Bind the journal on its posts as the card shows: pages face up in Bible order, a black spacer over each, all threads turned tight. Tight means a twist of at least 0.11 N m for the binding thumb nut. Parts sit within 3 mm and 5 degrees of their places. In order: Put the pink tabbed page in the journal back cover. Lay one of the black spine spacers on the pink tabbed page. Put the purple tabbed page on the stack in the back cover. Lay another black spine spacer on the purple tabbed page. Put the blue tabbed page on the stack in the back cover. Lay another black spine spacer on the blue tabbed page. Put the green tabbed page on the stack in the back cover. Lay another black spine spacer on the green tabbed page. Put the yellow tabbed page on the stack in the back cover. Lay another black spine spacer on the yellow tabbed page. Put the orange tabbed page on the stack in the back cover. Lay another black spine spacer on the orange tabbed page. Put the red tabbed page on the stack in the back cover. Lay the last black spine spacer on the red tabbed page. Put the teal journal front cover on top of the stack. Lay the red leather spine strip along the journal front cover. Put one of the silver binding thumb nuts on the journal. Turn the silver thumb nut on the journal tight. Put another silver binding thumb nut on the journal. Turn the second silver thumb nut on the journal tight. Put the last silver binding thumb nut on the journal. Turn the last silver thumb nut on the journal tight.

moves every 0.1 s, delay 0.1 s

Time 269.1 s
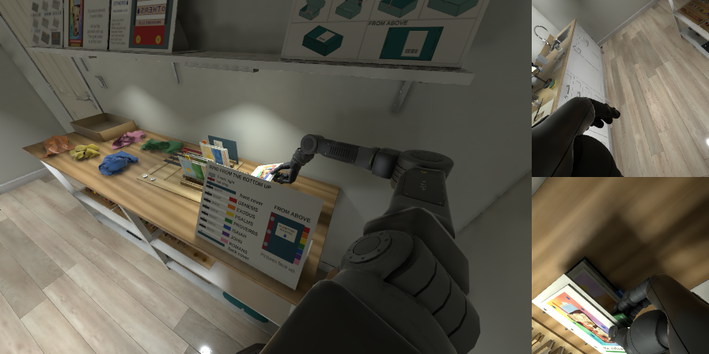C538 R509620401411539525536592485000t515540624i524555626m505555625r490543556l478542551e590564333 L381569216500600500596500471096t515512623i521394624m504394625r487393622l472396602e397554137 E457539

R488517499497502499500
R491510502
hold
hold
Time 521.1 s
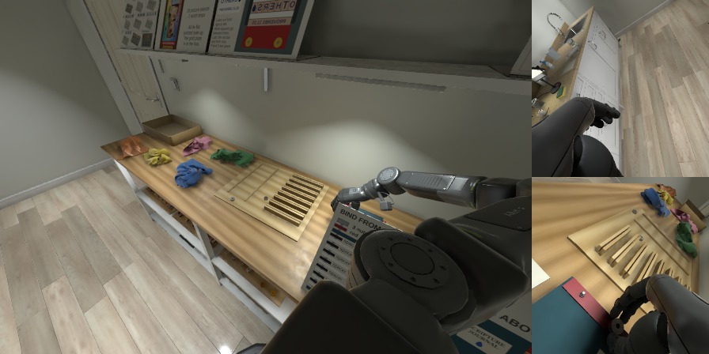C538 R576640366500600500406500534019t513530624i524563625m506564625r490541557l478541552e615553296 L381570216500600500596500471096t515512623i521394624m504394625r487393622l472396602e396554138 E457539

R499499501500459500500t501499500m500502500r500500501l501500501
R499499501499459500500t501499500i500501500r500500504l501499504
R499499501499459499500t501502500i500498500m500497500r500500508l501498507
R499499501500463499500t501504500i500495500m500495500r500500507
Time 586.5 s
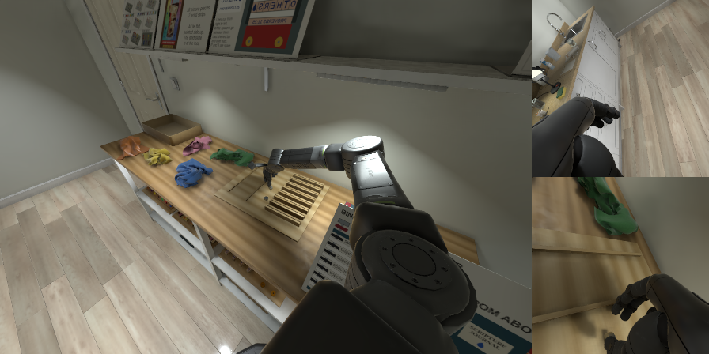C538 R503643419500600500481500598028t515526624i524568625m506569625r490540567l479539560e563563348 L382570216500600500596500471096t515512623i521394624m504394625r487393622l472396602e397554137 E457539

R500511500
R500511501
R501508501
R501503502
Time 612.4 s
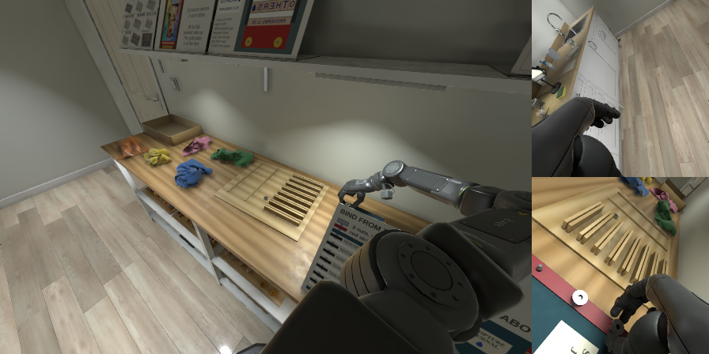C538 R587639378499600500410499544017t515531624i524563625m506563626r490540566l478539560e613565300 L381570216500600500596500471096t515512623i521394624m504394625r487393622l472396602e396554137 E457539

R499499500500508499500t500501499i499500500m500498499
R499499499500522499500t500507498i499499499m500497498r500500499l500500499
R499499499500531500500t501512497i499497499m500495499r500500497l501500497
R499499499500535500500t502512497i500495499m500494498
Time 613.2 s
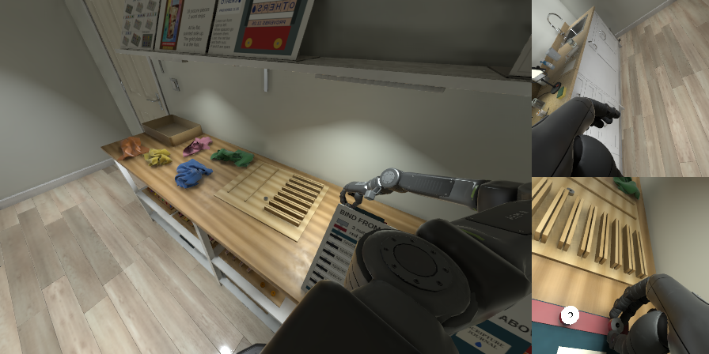C538 R587640379501600499448501586013t515534624i524561625m506561626r490540562l479540556e615552295 L381570216500600500596500471096t515512623i521394624m504394625r487393622l472396602e397554137 E457539

R498499500500513500500t502510497m500494498r500500497l500500498e493476511
R499499500500513500500t501508498i499496499l500500498e491478513
R498498500500511500500t501505499i499498500m500496499
R498499500500507501500t500501500i500499500m500499500r500500501l500500501
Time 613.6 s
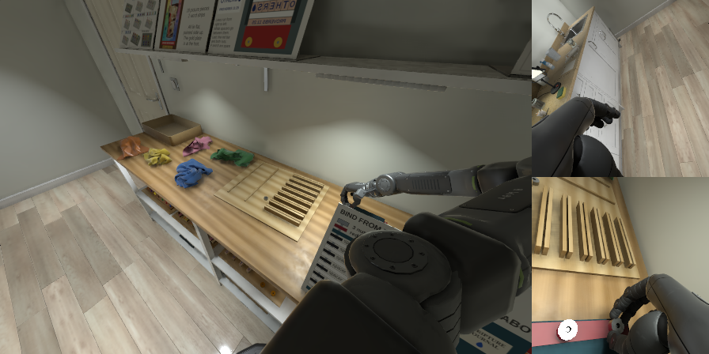C538 R587640378501600500467500594013t515533624i524560625m506561625r490540559l479540553e612541300 L381570216500600500596500471096t515512623i521394624m504394625r487393622l472396602e396554137 E457539

R499499501500503500500t500499500i500501500m500501500e501500498
R500499500500498500500t500499500m500501500e510518485
R499499499500492500500t500499500i500503500m500502500e513528480
R499499500500489500500t500498500i500503500m500503500
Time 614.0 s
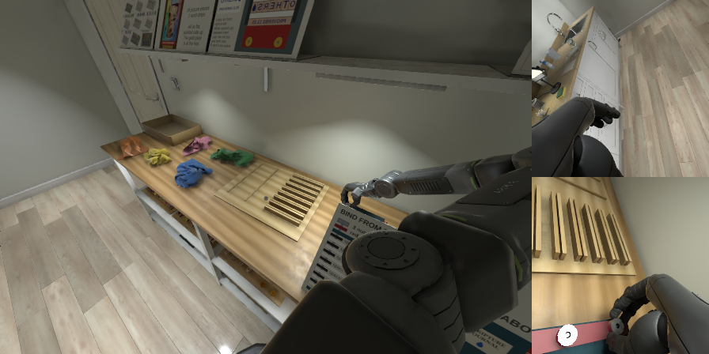C538 R587639379500600500472500596016t515531624i524562625m506562626r490540560l479540554e612540300 L381570216500600500596500471096t515512623i521394624m504394625r487393622l472396602e397554137 E457539

R498500500500489500500t500497499i500503499m500504499
R498500500499489500500t500498500
R498499500499488500500t500498500i500501500r500500502l500500502
R500499501500482500500i500501501r500501503
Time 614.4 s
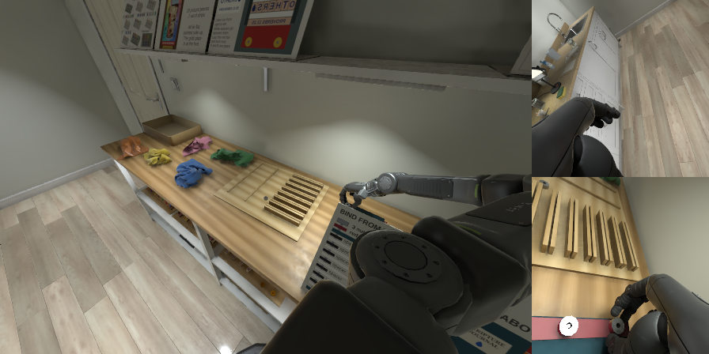C538 R586640378500600500456500590022t514529624i524565624m506567625r490540560l479540554e615552294 L381570216500600500596500471096t515512623i521394624m504394625r487393622l472396602e396554138 E457539

R500499500500474500500t501499500r500501503
R499499500500469500500r499501503l500500502
R499499501500468500500t500502500i500498500m500498500r500500504l501499504
R499499501500468500500t500504500i500495500m500495500
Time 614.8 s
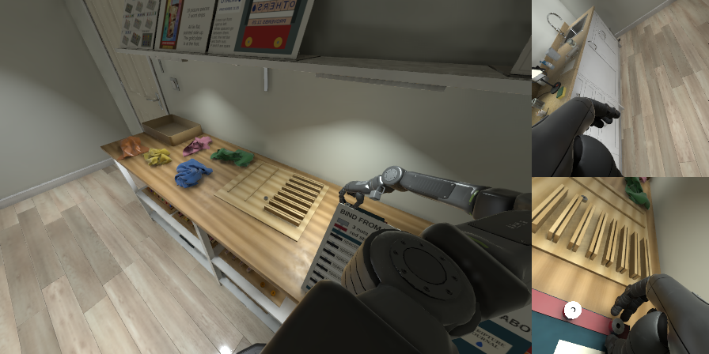C538 R587639378500600500431500573024t515528624i524566625m506567625r490541563l478540556e615561293 L381570216500600500596500471096t515512623i521394624m504394625r487393622l472396602e396554138 E457539

R499499501501470500500
R499499501500480500500t500504500i500495500m500495500
R499499500500494499500t500499500i500496500m500495500
R499499500500511499500t500503499i499499499m500499499r500500499l500500499
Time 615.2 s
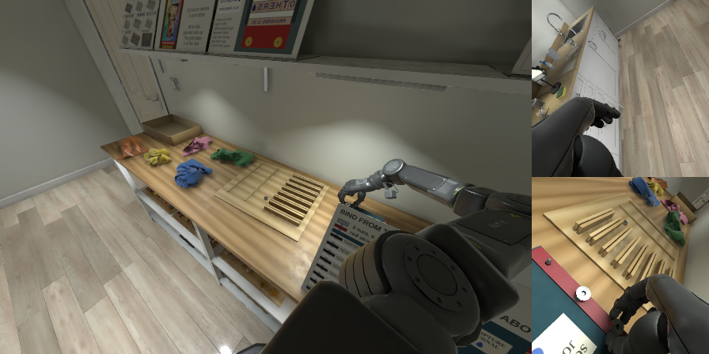C538 R587639378499600500409499541016t515531624i524561625m506562625r491540566l479539560e613566299 L381570216500600500596500471096t515512623i521394624m504394625r487393622l472396602e396554137 E457539

R499499499500524500500t500505498i499499499r499500497l500500498
R499499499500532500500t501506498m500500499l500500497
R499499500500536499500t501506499i500498500m500498499r500500497
R499499500500537499500t502506499i499496499m500496499r500500497l501501497
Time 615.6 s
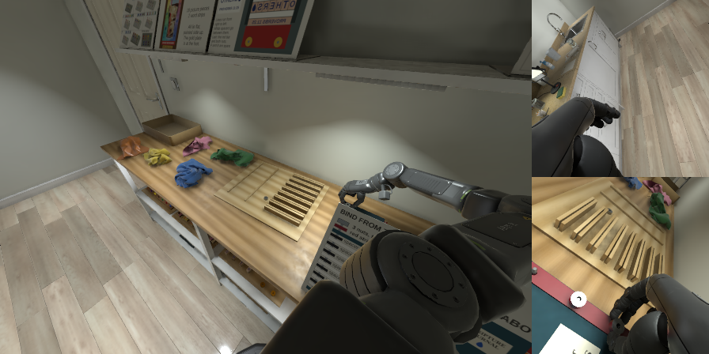C538 R587640378500600500427500568015t514532623i524561625m506563625r490540564l479539557e615561293 L381570216500600500596500471096t515512623i521394624m504394625r487393622l472396602e396554137 E457539

R498498501501532500500m500495498
R498499501501524501500t501506498i499495498r500500497l501501498
R498499501500518500500r500500497l500500498
R499499500500516500500t501505499i499497499m500497499l500500498e492474514
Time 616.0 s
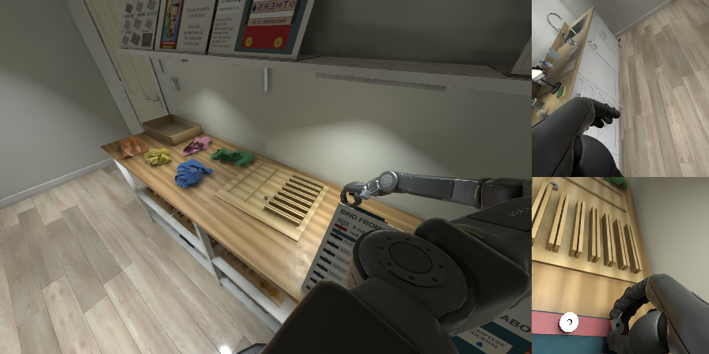C538 R587640379500600500457500590014t515533624i524560625m506562625r490540561l479540555e615550295 L381570216500600500596500471096t515512623i521394624m504394625r487393622l472396602e397554138 E457539

R498499500500512500500t500503500i500499500m500498500r500500499l500500499
R498498500500508501500t500500501i499500500m500500501r500500502l500500501
R498499499500501500500t500499500i500501500m500501500r500500502
R500499500500493500500t501498499i500502500m500502499e502505497
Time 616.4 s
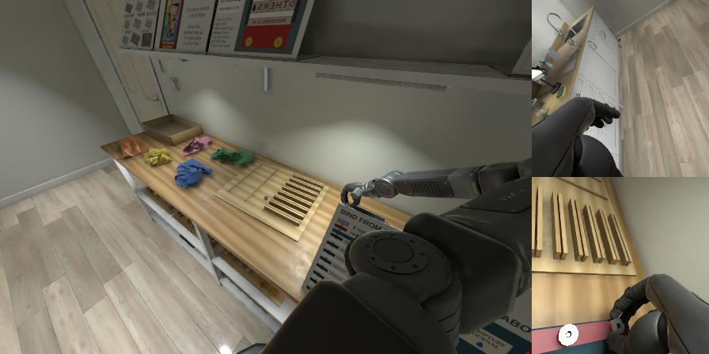C538 R587639378500600500473500596015t514532624i524561625m506562626r490540559l479540553e613542298 L381570216500600500596500471096t515512623i521394624m504394625r487393622l472396602e397554137 E457539

R500499500500488500500t501498499i500502500m500502499
R499499501500486500500t500497500i500503500m500502500
R499499500500484500500m500502500
R499499500500479500500i500503500r500500502l500500502
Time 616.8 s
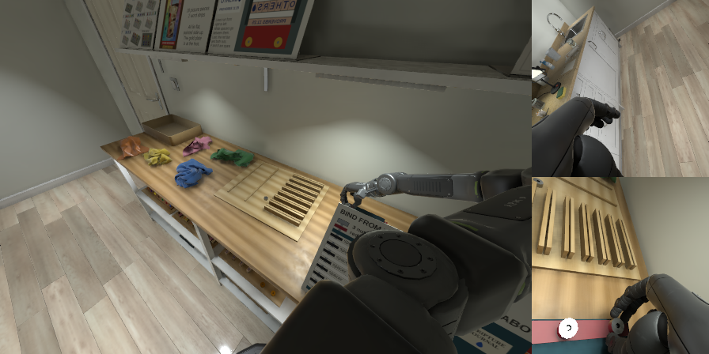C538 R587640378500600500460500592019t515530624i524563625m506565625r490540561l479540555e614547296 L381570216500600500596500471096t515512623i521394624m504394625r487393622l472396602e397554137 E457539

R499499500500474500500t500498500m500501500l500499503
R499499501500470500500r500501503l500499504
R499499501500468500500t500501500i500499500m500499500r500500504l501499503
R499499501500468500500t500504500i500496500m500496500
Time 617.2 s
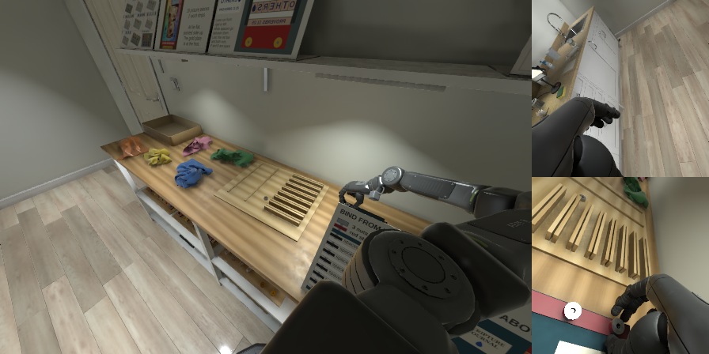C538 R587639379500600500428500570024t515527624i524566625m506566625r490541563l478539558e615563294 L381570216500600500596500471096t515512623i521394624m504394625r487393622l472396602e396554138 E457539

R499499501500468500500
R500499500500477499500t500503500i500496500m500496500
Rt500498500i500496500m500496500
Rt500501500i500501500m501500500
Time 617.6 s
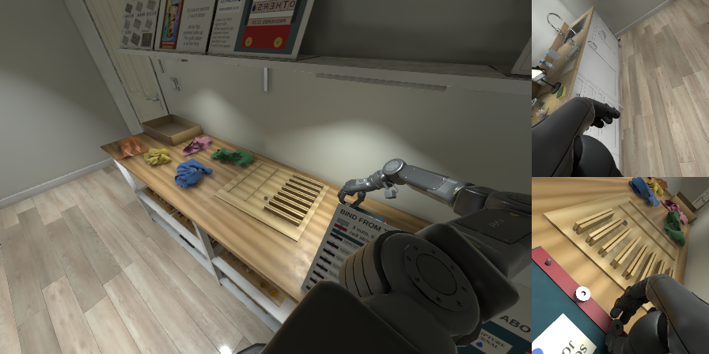C538 R587639378500600500408500539017t515531624i524562625m506562625r490540566l479539559e613566300 L381570216500600500596500471096t515512623i521394624m504394625r487393622l472396602e396554137 E457539

R499499500500500500500t500505499i500499499m500498499r500500499l500501499
Rt501507498i499498499r500500497l500500498
Rt500504499i500499500l500500497
Rt500501500m500499500r500500499l500500499
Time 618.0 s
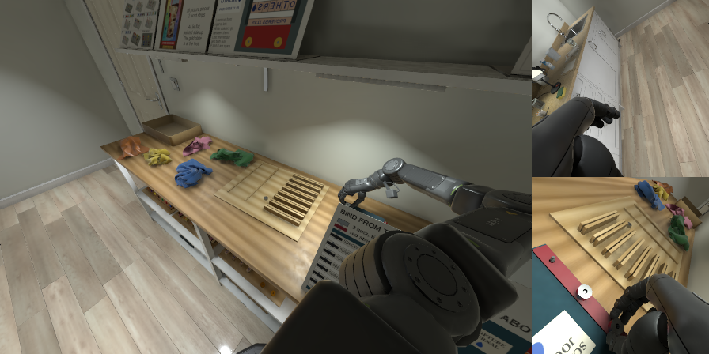C538 R587639379500600500408500539015t515532624i523561625m506562625r490540564l479539558e613566300 L381570216500600500596500471096t515512623i521394624m504394625r487393622l472396602e396554137 E457539

R498499500500502500500t500499500m501500500r500500502l500500501
R499499500500497500500t500499500i500501500m500501500
R499500500500484500500t500498500i500502500m500502500
R499499500500475500500t500497500i500503500m500503500
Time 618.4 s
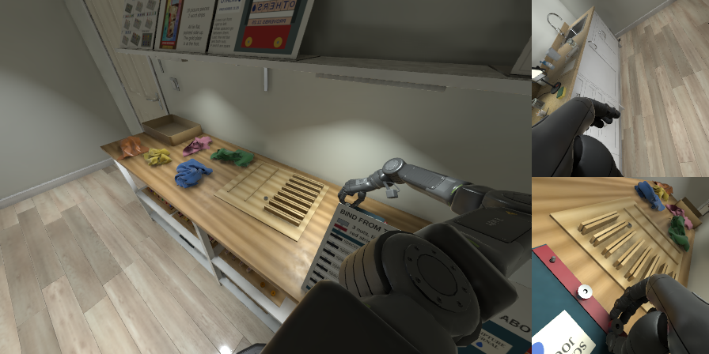C538 R587639379500600500407499536017t515531624i524562625m506563625r490540565l479539558e613566300 L381570216500600500596500471096t515512623i521394624m504394625r487393622l472396602e396554137 E457539

R499499500500479500500t500498500i500503500
R499499501500483499500t500504500i500496500m500495500l500500501
R500500500499478499500t500504500i500496500m500495500
R499499500499477500500i500496500m500495500
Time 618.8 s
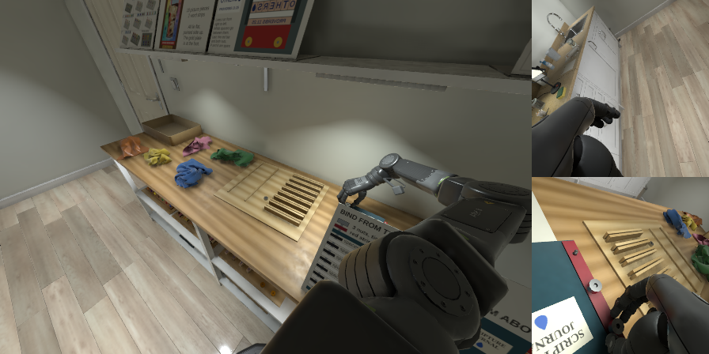C538 R587640378500600501400500507017t515531624i524562625m506563626r490540566l479539559e609566308 L381570216500600500596500471096t515512623i521394624m504394625r487393622l472396602e396554137 E457539

R499498500500486500500t500499500i500499500m500499499
R499499500500501500500t500504499i500498499m500497498
R499499500500517500500t500509498i499496499m500495498r500500497l501501498
R499499499500531499500t501513496i499495498m499494497
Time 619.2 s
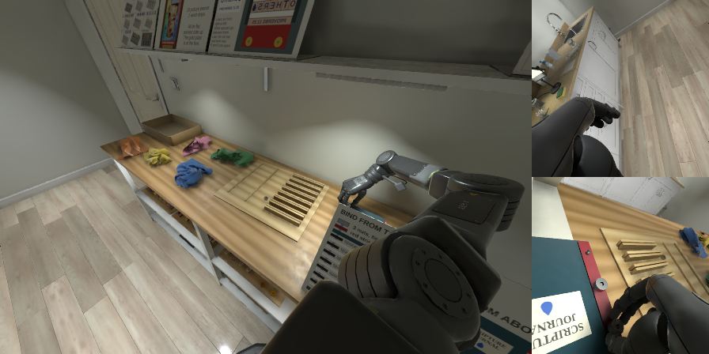C538 R587640378499600500400499494015t515531624i524560625m507562625r490540566l478539559e606565313 L381570216500600500596500471096t515512623i521394624m504394625r487393622l472396602e397554137 E457539

R499499499500546499500l501501497
R499499500500551500500i499495499m499492498r500500497
R498498500501546500500t501510497m500492497l500500498
R498498500501533500500t501506498i499497499m500495498r500500499l500500499
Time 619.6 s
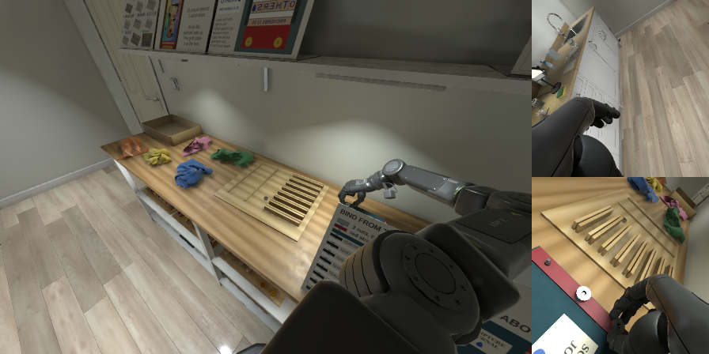C538 R587640378500600500415500552013t515534623i524560625m506562626r491540562l479540556e613565299 L381570216500600500596500471096t515512623i521394624m504394625r487393622l472396602e397554137 E457539

R499499501501519500500t500501500i500499499m500499499r500500501l500500501
R499499501500503500500t500499500i500501499m500501499r500500502
R499499500500485500500t500499500i500502500m500502500
R499499501500472500500t500498500i500502500m500502500
